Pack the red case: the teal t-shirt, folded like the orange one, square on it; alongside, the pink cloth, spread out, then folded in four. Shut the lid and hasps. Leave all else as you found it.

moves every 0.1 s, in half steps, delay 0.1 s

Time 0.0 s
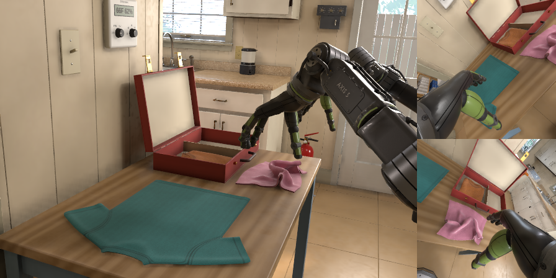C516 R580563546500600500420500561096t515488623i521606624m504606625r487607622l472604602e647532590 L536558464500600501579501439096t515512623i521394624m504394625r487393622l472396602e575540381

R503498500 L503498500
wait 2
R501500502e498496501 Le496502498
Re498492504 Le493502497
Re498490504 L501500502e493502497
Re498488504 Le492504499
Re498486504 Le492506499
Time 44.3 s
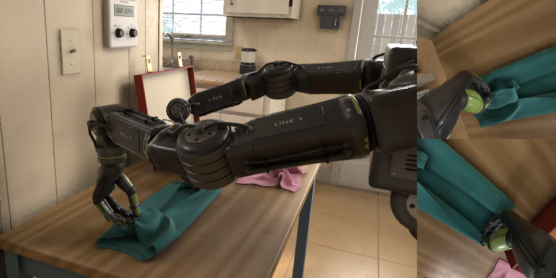C516 R498602513575559470445581522000t516542623i521556625m504554624r488550622l472552610e549529529 L460598455564576492575435490000t515458622i521444625m504445624r488449621l472446609e501543401

hold
hold
hold
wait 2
R504496499
hold
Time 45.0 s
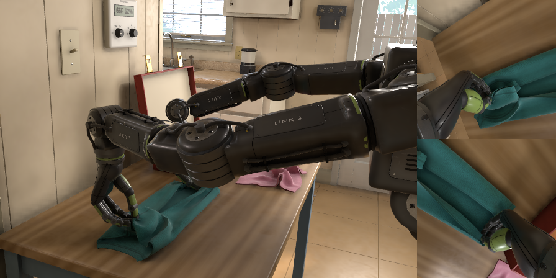C516 R498602514575559470445581522000t516542623i521556625m504554624r488550622l472552610e548529528 L459598456564576492576435490000t515458622i521444625m504445624r488449621l472446609e501542402

hold
R504498499
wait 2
L506498498
L509500496
R506498498 L509502496
L509500496
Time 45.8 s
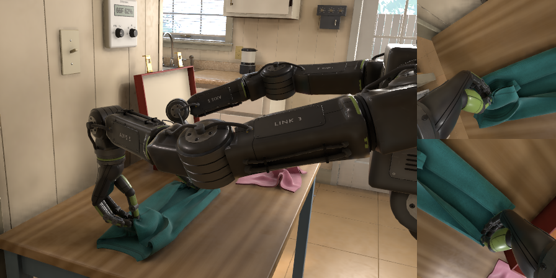C516 R498602514575559470445581522000t516542623i521556625m504554624r488550622l472552610e549529528 L460599455564576492576435490000t515458622i521444625m504445624r488449621l472446609e501543401

R504496499 L510498497
R504496499 L508498497
R506496498t500505498i500494498m500499500r500502500l500502500 L508498497t501496499i499504499r500498500l500499500
R506496498t500497501i500500499m500503501r500507500l500507500 L508498497t500503501i499499500m500497500r499494500l500494500
R506496498t499492501i500504500m500506501r500508500l500510500 L508496497t500508502i500496501m500495501r500491500
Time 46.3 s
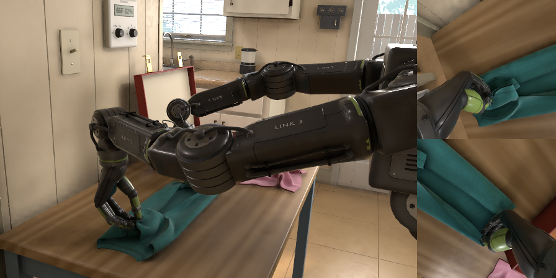C516 R499602514575559470445581522000t516542623i521556625m504554624r488550622l472553610e549528529 L461599455564576492576435490000t515458622i521444625m504445624r488448621l472446609e501544399

R506494498t499489502i500507501m500508501r500511500 L507494500t500511502i500493501m500492501r500491500l500492500
R506494498i500507501l500507500 L507494500r500494500l500493500
R506494498t500493500i500506500m500505500r500507500l500506500 L509494499t500507500i500495500m500495500r500495500l500493500
R506492498 Lt500504500i500497500m500497500r500496500
R506490498t500496500i500504500m500504500r500504500l500504500 L506494498t500505500i500495500m500496500r500495500l500495500
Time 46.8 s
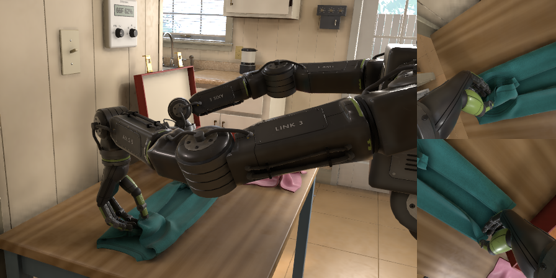C516 R499601513575559470445581522017t515531625i521563625m504563625r488563621l472565610e550528530 L463598455564576492576435490017t515469624i521437626m504437625r488437621l472435609e501545397

R506490498t500496500i500503500m500504500r500503500l500504500 L506492498m500496500
R506492498t500495500i500505500m500505500r500505500l500505500 L506490498t500505500i500495500m500495500r500495500l500495500
R508490497 L506490501
R506490498 L506490501
R504492499
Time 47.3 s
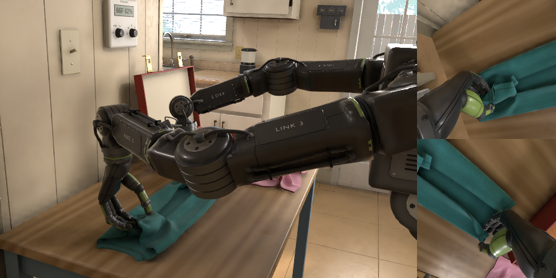C516 R500599513575559470445581522030t515524624i521570625m504569625r487570621l472572610e550526532 L463597454564576492576435490030t515476624i521430626m504431625r488430621l473428609e501545396

hold
hold
hold
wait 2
R498496501501500502500t501499500m500501500r500501500l500501500 L497492500500500503500t500501500i500499500m500499500r500499500l500499500
R494492502502500503500t501498500i500501500m500502500r500502500l500502500 L493486500t500502500m500498500
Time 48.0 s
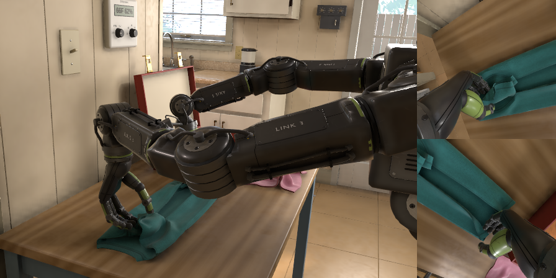C516 R500599513575559470445581522032t515524624i521570625m504570625r487571621l472572610e551525532 L464596454564576492576435490032t515476624i521430626m504430625r488429621l473427609e501545396

R491488504502500506500t500498500 L491484501501502504500i500499500r500499500l500499500
R491488504502500506500i500502500l500502500 L492484503501502504500i500499500r500499500l500499500
R495486504503498508500 L491480504500504507500l500499500e496482505
R498484501504496512500 L492478506503510510500l500499500
R498482501506496518500 L493476507505516514500
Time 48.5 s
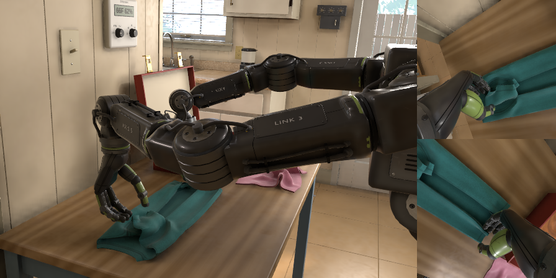C516 R497596514571564472440576524035t515522624i521572625m504572625r487573622l472575610e551524533 L460592456560580491579440488035t514478624i521428626m504428625r488428621l473426609e500542397

R502480499507494520500 L495476511506520518500
R502476499506490523500e520464525 L496474515505522521500
R502476496508490524500 L497474517505522521500
R502476496508490524500 L497474520508522521500
R503478498508490524500 L498476518508524521500
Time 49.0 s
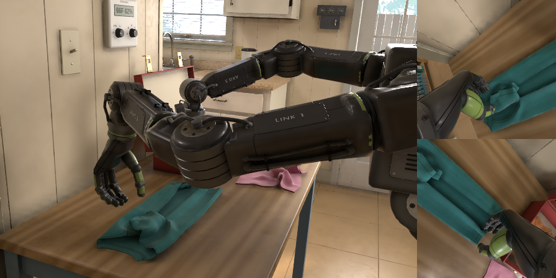C516 R497591514558579482424561523036t515522624i521573625m504572625r487573622l472575610e557514541 L458586459542590485584455469035t514478624i521428626m504428625r488427621l473425609e499539394

R505476496506490523500 L502478516508524519500
R506476495505488524500 L503480515510522517500
R506478495505488524500 L505484516511522515500
R508480494504488522500 L505484516511522515500
R510480493501486522500 L503486515509522513500
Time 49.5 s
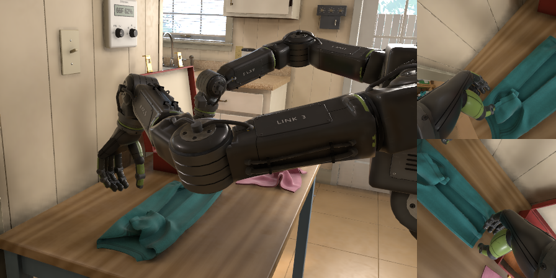C516 R497586514540591492410541517036t515522624i521573625m504572625r487573622l472575610e564508547 L457581464523596486581473447035t514478624i521428626m504428625r488427621l473425609e499540390

R513480493501486522500 L505488514509522513500
R513480493502488520500 L506488515509520513500
R511484492503490518500 L507490513508518511500
R510486493502490516500 L507492513509516509500
R509488496502492513500 L507492510507514507500
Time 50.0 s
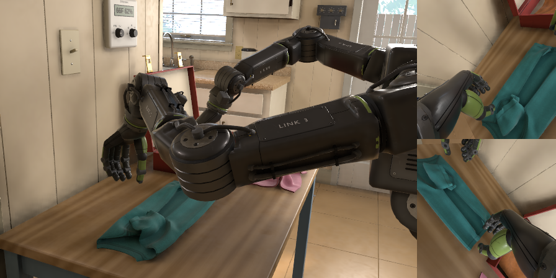C516 R499582513523597498403523507036t515522624i521573625m504572625r487573622l472575610e572504553 L457579469509599491571488431035t514478624i521428626m504428625r488427621l473425609e499541386

R508492497501496509500 L505494504504508505500
L503496500
hold
hold
hold
hold
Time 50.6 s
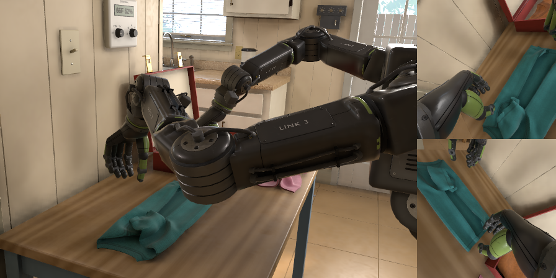C516 R499581512518598499402518504036t515522624i521573625m504572625r487573622l472575610e575504555 L458578470506600493568491427035t514478624i521428626m504428625r488427621l473425609e500542385

R502498496
hold
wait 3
R506498498 L506498498 B502501500
R512498499 L513498498 B505501500
R515498497 L515500497 B507502500
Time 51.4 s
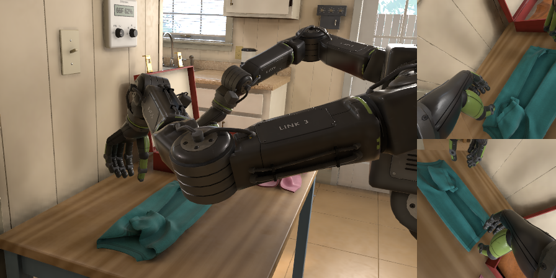C516 R500581512518598499402518504036t515522624i521573625m504572625r487573622l472575610e574504555 L458578470506600493568491427035t514478624i521428626m504428625r488427621l473425609e499542385

R518498497 L518500497 B508502500
R522498496 L522498496 B510503500
R526498496 L528498494 B512504500
R529498496 L531498495 B513504500
R531498495e515492507 L531500495e499496488 B514504500
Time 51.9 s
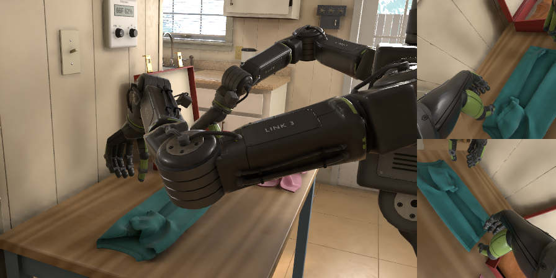C516 R499581512518598499402518504036t515522624i521573625m504572625r487573622l472575610e573504557 L458578470506600493568491427035t514478624i521428626m504428625r488427621l473425609e495543383

R533498494 L532498497e501498487 B515504500
R531498495 L532496497 B515504500
R532496497 L531498495 B514504500
R531496495 L531498495 B514504500
R530498493 L531498495 B513504500
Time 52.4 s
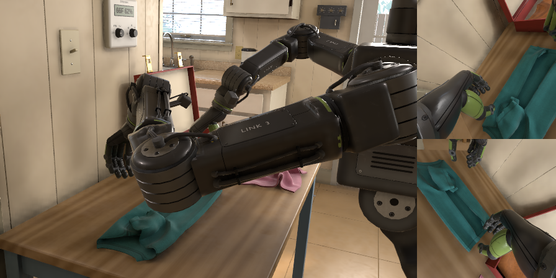C516 R499581512518598499402518504036t515522624i521573625m504572625r487573622l472575610e570503561 L458578470506600493568491427035t514478624i521428626m504428625r488427621l473425609e487544381

R526498496 L526498496 B512504500
R525498497 L524498495 B511503500
R519498496 L520498498 B509502500
R515498497 L516498498 B507502500
R512498499 L512496499 B505501500
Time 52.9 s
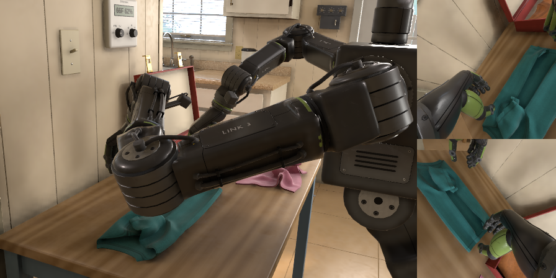C516 R499581512518598499402518504036t515522624i521573625m504572625r487573622l472575610e567503563 L458578470506600493568491427035t514478624i521428626m504428625r488427621l473425609e481545380

R508498497 L508496497
hold
hold
hold
hold
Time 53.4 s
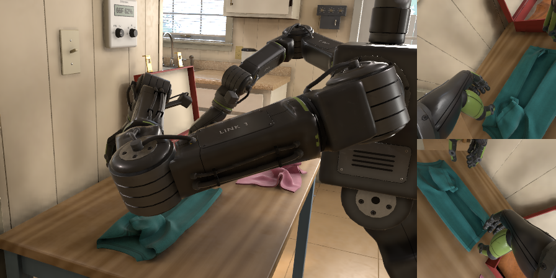C516 R500581512518598499402518504036t515522624i521573625m504572625r487573622l472575610e566503564 L458578470506600493568491427035t514478624i521428626m504428625r488427621l473425609e480545380

hold
R502498496
R506498491496500498500
R508500484490502497500
R509502479485502496500
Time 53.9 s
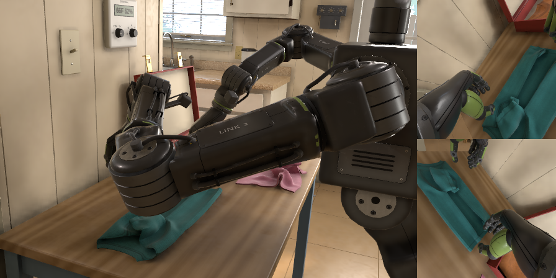C516 R500581511519598497402519504036t515522624i521573625m504572625r487573622l472575610e566503564 L458578470506600493568491427035t514478624i521428626m504428625r488427621l473425609e480545380

R512502472481502494500
R514500465477504492500
R517496458471506491500e500506500
R516494451466506490500e505504504
R516488447463508490500e505508504
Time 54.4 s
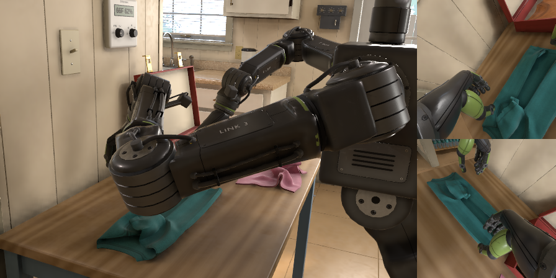C516 R503581501525594475404526503036t515522624i521573625m504572625r487573622l472575610e567505565 L458578470506600493568491427035t514478624i521428626m504428625r488427621l473425609e480545380

R515482445459512488500e506514505
R511474443455514488500e506516505
R505468442450518489500e505516504
R499460444447520489500e509518506
R491450450445524488500e508520504
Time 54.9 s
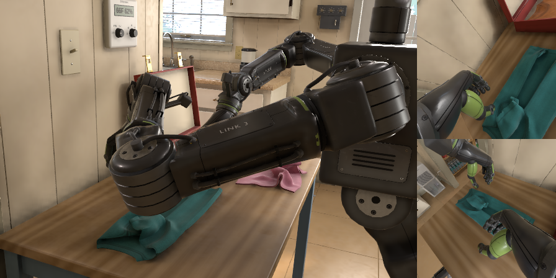C516 R506574484528571435407537502036t515522624i521573625m504572625r487573622l472575610e569508566 L458578470506600493568491427035t514478624i521428626m504428625r488427621l473425609e480545380

R484444457443530487500e508518504
R473440470442534488500e512520506
R465438483441538486500e515524507
R454438498442542485500e515526507
R449442515444548484500e514522505
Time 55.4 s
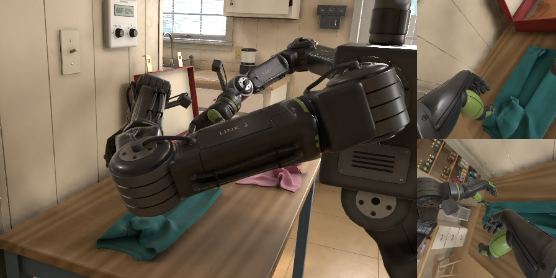C516 R497557475507523403414550506036t515522624i521573625m504572625r487573622l472575610e572513567 L458578470506600493568491427035t514478624i521428626m504428625r488427621l473425609e480545380

R442450532444552481500e514520505 Le501498502
R439462549445556478500
R440476563448558476500
R443488575449560470500e512518503
R449504584447562464500e512522503
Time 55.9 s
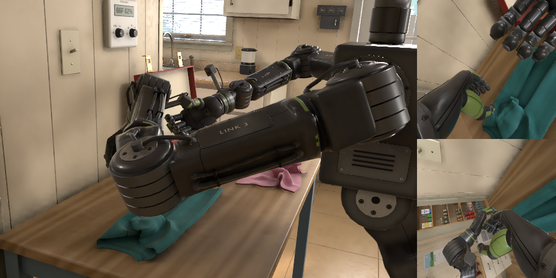C516 R479545488457477413432572515036t515522624i521573625m504572625r487573622l472575610e576518568 L458578470506600493568491427035t514478624i521428626m504428625r488427621l473425609e480545380

R456518586445562461500e510522503
R466528586441562456500e506520501
R477538584436562452500e502520499
R488548575433560452500e502524499
R501556566432560450500e499518498
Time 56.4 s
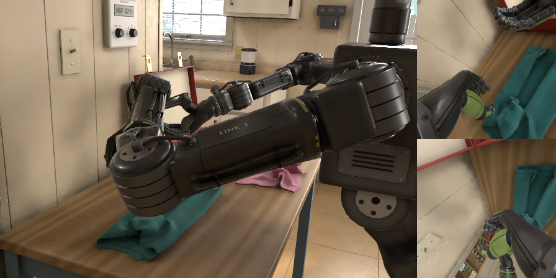C516 R467552514408472471473596495036t515522624i521573625m504572625r487573622l472575610e578524569 L458578470506600493568491427035t514478624i521428626m504428625r488427621l473425609e480545380

R514562554432558450500e499516498
R527564540432558450500e498522497
R536562526432556450500e498520497
R541554512433556452500e498520497
R543546498434554454500e498522497
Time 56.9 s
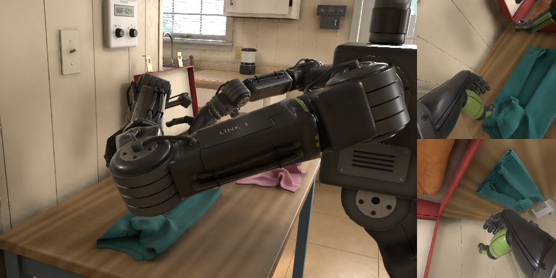C516 R473572529406520529499581441036t515522624i521573625m504572625r487573622l472575610e579529568 L458578470506600493568491427035t514478624i521428626m504428625r488427621l473425609e480545380

R547538486434552454500e498520497
R550528476438550456500e496520495
R549518469441548456500e496520495
R549512465447544457500e496518495
R546504462452538458500e496518495
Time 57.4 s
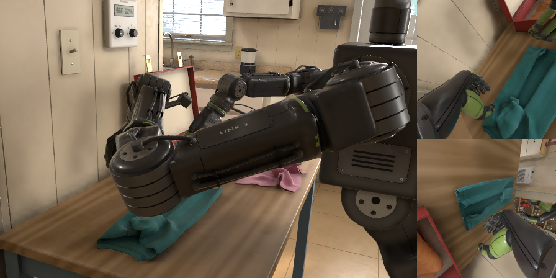C516 R487583524445575537487536407036t515522624i521573625m504572625r487573622l472575610e579535567 L458578470506600493568491427035t514478624i521428626m504428625r488427621l473425609e480545380

R543496464457532462500e499518496
R540492466463528465500e500514497
R535490467467524467500e502510499
R532486469472520471500e498510497
R528486474477516475500e498508497
